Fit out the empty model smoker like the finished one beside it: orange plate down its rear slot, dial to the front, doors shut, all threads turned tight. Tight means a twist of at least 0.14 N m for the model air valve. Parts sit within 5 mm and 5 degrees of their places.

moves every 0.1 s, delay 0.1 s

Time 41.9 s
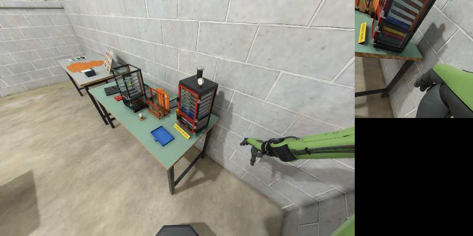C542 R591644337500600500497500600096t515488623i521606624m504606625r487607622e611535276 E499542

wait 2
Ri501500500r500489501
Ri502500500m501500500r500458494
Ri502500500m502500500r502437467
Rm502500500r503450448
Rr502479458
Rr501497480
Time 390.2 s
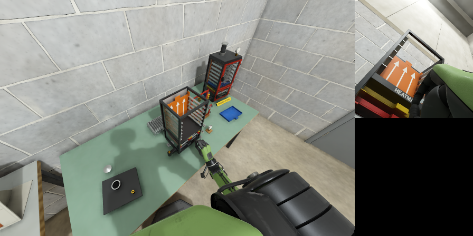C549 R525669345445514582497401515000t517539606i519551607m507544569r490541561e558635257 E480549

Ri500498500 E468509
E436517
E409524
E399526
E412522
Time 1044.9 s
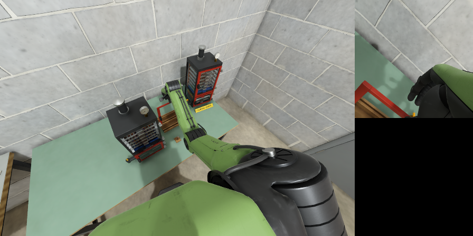C555 R482650392513599510447499585028t515526624i524568625m506568625r490540566e517617302 E478555

R500518500
R500511500
hold
hold
hold
Rt500504500i500495500m500495500
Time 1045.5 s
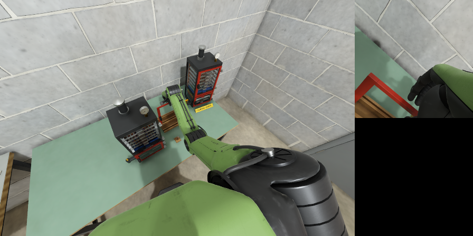C555 R482656392514599510447499585028t515526624i524568625m506568625r490540566e517618301 E478555

hold
Ri500495500m500495500
Rt499503500i500495500m500495500
Rt499503500i500495500m500495500
Rt500503500i500495500m500495500
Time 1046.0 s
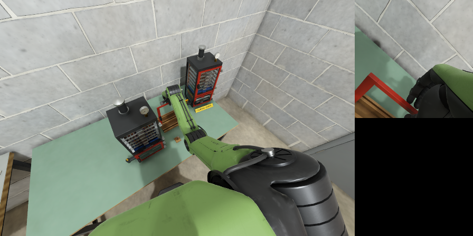C555 R482656392514599510447499585016t515531624i524561626m506561625r490540566e517618301 E478555

Rt500503500i500495500m500495500
Rt500503500i500495500m500495500
Rt500504500i500494500m500495500
Rt500504500i500495500m500495500
Rt500504499i499498499m500498499
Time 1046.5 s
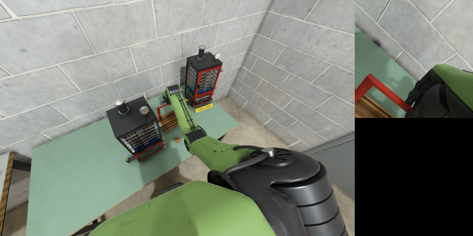C555 R482656392514599510447499585006t515534624i524554626m506554626r490540566e517618301 E478555

Rt501511496i498496497m500496497r500500498
Rt502518493i498493496m499494495r500500497
Rt502518493i498492496m499493495r500500497
Rt502517494i498490497m499491496r500500497
Rr500500497
Rr500500497
